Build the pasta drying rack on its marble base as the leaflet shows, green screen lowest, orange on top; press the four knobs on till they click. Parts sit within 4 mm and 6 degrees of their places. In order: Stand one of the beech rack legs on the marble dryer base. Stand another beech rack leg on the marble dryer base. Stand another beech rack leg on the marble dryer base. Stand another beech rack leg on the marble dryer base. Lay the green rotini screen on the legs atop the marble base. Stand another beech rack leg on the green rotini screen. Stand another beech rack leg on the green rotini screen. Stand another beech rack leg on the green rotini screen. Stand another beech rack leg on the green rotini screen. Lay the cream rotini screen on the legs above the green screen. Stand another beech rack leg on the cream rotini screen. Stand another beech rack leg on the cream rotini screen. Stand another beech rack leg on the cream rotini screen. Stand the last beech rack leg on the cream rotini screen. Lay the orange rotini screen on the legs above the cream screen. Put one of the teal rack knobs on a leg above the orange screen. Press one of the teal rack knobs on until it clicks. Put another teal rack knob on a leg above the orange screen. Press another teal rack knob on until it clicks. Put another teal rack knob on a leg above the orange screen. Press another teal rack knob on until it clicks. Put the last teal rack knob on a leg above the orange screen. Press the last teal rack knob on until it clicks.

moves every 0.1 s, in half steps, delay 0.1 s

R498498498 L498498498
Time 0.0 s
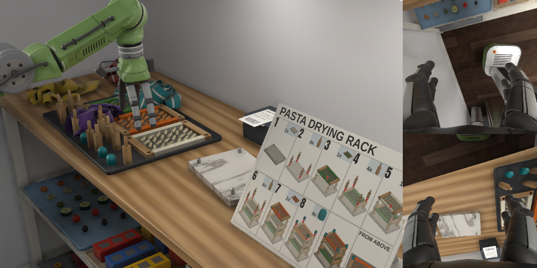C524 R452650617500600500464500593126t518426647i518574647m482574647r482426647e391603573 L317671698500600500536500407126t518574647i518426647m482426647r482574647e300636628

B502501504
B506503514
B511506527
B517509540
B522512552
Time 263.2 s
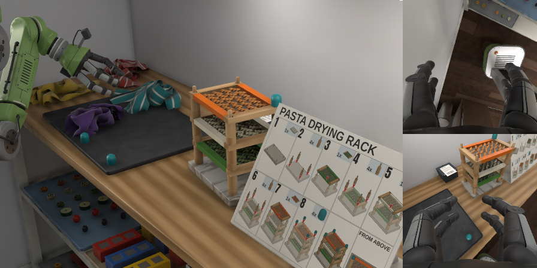C524 R431644650582557496495500400044t518470647i518530647m482530647r482470646e368657592 L263685722500600500582500442126t518574647i518426647m482426647r482574647e287650655

R484608505
R496610500
R500606498
R500596498
R498576498
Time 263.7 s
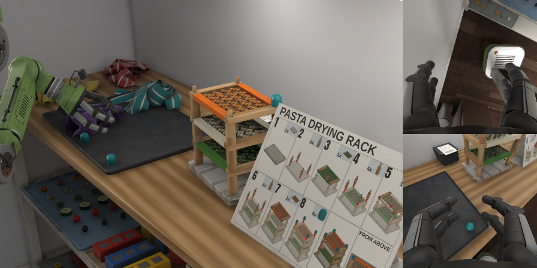C524 R428673651582557497497500400044t518470647i518530647m482530647r482470646e366667582 L263685722500600500582500442126t518574647i518426647m482426647r482574647e287650655

R498550498
R500524498e500514494 Le500498500
R500508498
hold
hold
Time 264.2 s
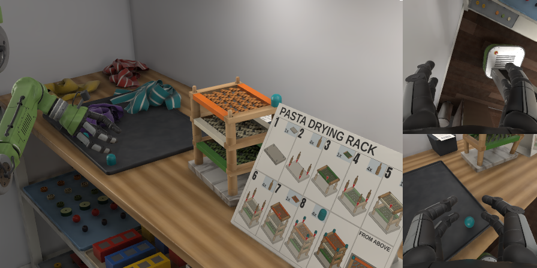C524 R428682651582557497497500400044t518470647i518530647m482530647r482470646e366669580 L263685722500600500581500442126t518574647i518426647m482426647r482574647e287650655

hold
R500500500
hold
hold
R500500498
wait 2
R502502498
hold
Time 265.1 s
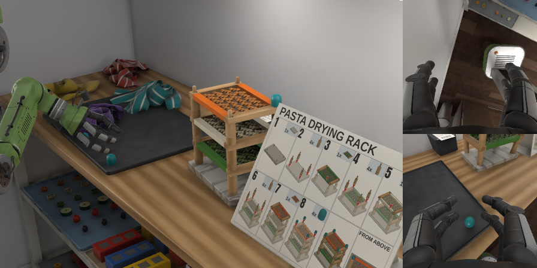C524 R428683651582557497497500400044t518470647i518530647m482530647r482470646e366669580 L263685722500600500582500442126t518574647i518426647m482426647r482574647e287650655

R502500498
hold
hold
R498518502t500505500i500494500m500495500r500505500
R494536504
R494544502t500505500i500494500m500495500
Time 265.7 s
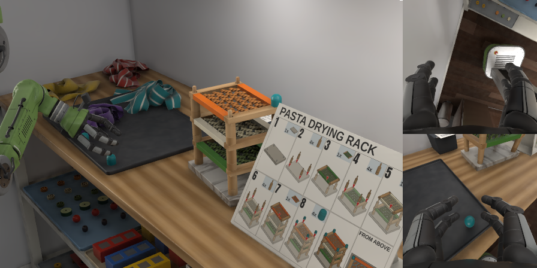C524 R428688652582557497497500400035t518474647i518526647m482526647r482474646e366670579 L263685722500600500582500442126t518574647i518426647m482426647r482574647e287650655

R496542500t500505500i500494500m500495500r500505500
R498532500t500505500i500494500m500495500
R500518500t500505500i500494500m500495500r500504500
Rt500505500i500494500m500495500r500504500
R500502498t500505500i500494500m500495500r500504500
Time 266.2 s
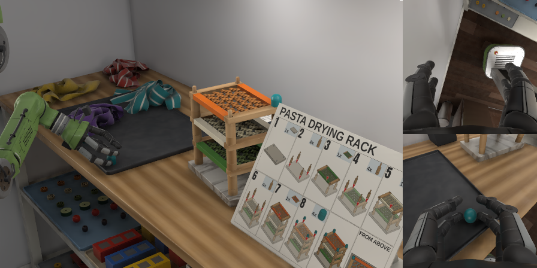C524 R428694652582557497497500400021t518481646i518518647m482520647r482479646e366671578 L263685722500600500582500442126t518574647i518426647m482426647r482574647e287650655

Rt500505500i500494500m500494500r500504500
Rt500505500i500494500m500499500r500499500
Rt500505500i500494499
Rt500505500i500494499m500500499
Rt500505500i500494500r500501500
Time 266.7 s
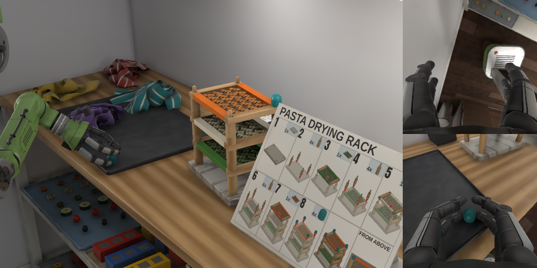C524 R428694652582557498497500400002t518490647i518509646m482519647r482478647e366671578 L263685722500600500582500442126t518574647i518426647m482426647r482574647e287650655

Rt500505500i500495500r500501500
Rt500505500
Rt500502499i500496498m500495499r500505499
Rt500503498i500494497m500493498r500507498
Rt500501498i500495497m500494498r500505498
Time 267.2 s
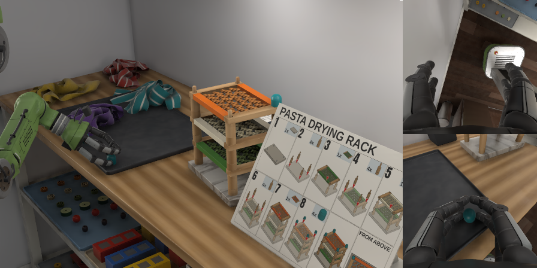C524 R428694652582557498497500400000t518493647i518506647m482518647r482479647e366671578 L263685722500600500582500442126t518574647i518426647m482426647r482574647e287650655

R500486500i500496498
R500464500t500502499
R500440498
R500422498r500505499
R500414498
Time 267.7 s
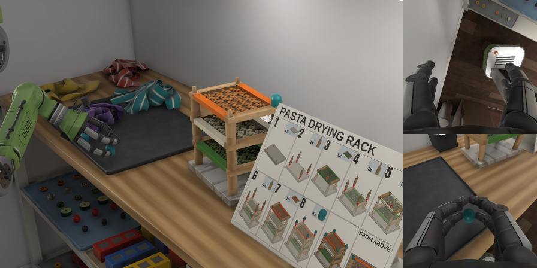C524 R428682652582557498497500400000t518492646i518505646m482517646r482479646e366669580 L263685722500600500582500442126t518574647i518426647m482426647r482574647e287650655

R500412500
R502414500
R502414498
R506414498
R512414499
